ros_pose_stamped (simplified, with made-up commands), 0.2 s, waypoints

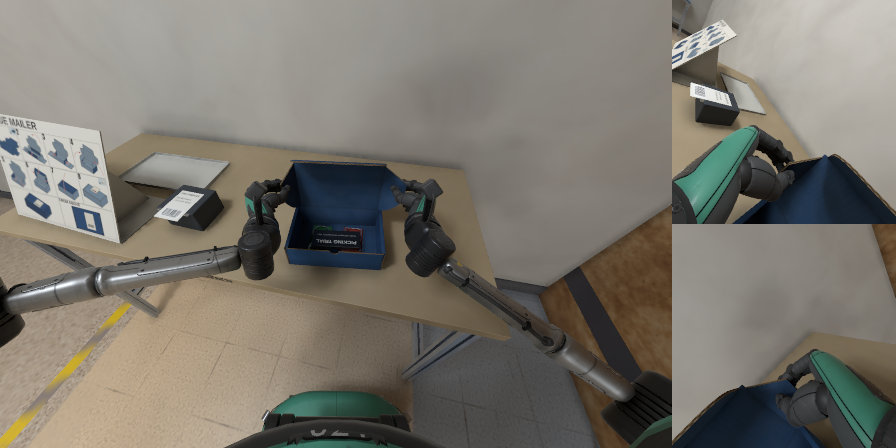R 557 -141 973, 83 50 -27, 51 -86 -1, 0, tips 15 42 122, 23 53 125, 7 56 123, -10 40 61, -21 39 55. L 553 129 974, 84 -47 -26, -49 -87 -1, 0, tips 16 -40 123, 26 -52 125, 7 -52 123, -10 -40 62, -21 -40 56. Base. Head 0 42. Camera 128 0 1315, 67 1 -74, 1 -100 0
right_pose: {position: {x: 0.5575, y: -0.1414, z: 0.9731}, orientation: {x: -0.768, y: -0.210, z: -0.583, w: 0.163}}
right_gripper: {position: 0.0000}
right_thumb: {thumb_x: 0.0147, thumb_y: 0.0423, thumb_z: 0.1215}
right_index: {index_x: 0.0229, index_y: 0.0529, index_z: 0.1247}
right_middle: {middle_x: 0.0073, middle_y: 0.0558, middle_z: 0.1228}
right_ring: {ring_x: -0.0097, ring_y: 0.0399, ring_z: 0.0610}
right_little: {little_x: -0.0208, little_y: 0.0393, little_z: 0.0553}
left_pose: {position: {x: 0.5530, y: 0.1288, z: 0.9738}, orientation: {x: 0.768, y: -0.202, z: 0.589, w: 0.151}}
left_gripper: {position: 0.0000}
left_thumb: {thumb_x: 0.0164, thumb_y: -0.0404, thumb_z: 0.1230}
left_index: {index_x: 0.0257, index_y: -0.0521, index_z: 0.1249}
left_middle: {middle_x: 0.0071, middle_y: -0.0523, middle_z: 0.1226}
left_ring: {ring_x: -0.0096, ring_y: -0.0401, ring_z: 0.0617}
left_little: {little_x: -0.0207, little_y: -0.0399, little_z: 0.0557}
base: {forward: 0.0000, left: 0.0000, turn_left: 0.000}
head: {pan: 0.007, tilt: 0.729}

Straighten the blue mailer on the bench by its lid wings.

right_pose: {position: {x: 0.5555, y: -0.1204, z: 0.9739}, orientation: {x: -0.778, y: -0.157, z: -0.596, w: 0.121}}
right_thumb: {thumb_x: 0.0197, thumb_y: 0.0672, thumb_z: 0.1085}
right_index: {index_x: 0.0187, index_y: 0.0329, index_z: 0.1147}
right_middle: {middle_x: 0.0055, middle_y: 0.0435, middle_z: 0.1166}
right_ring: {ring_x: -0.0098, ring_y: 0.0400, ring_z: 0.0588}
right_little: {little_x: -0.0206, little_y: 0.0393, little_z: 0.0538}
left_pose: {position: {x: 0.5514, y: 0.1069, z: 0.9744}, orientation: {x: 0.781, y: -0.144, z: 0.598, w: 0.107}}
left_thumb: {thumb_x: 0.0204, thumb_y: -0.0714, thumb_z: 0.1060}
left_index: {index_x: 0.0186, index_y: -0.0335, index_z: 0.1160}
left_middle: {middle_x: 0.0051, middle_y: -0.0413, middle_z: 0.1166}
left_ring: {ring_x: -0.0096, ring_y: -0.0401, ring_z: 0.0587}
left_little: {little_x: -0.0207, little_y: -0.0399, little_z: 0.0536}
base: {forward: 0.0000, left: 0.0001, turn_left: 0.001}
head: {pan: 0.006, tilt: 0.729}
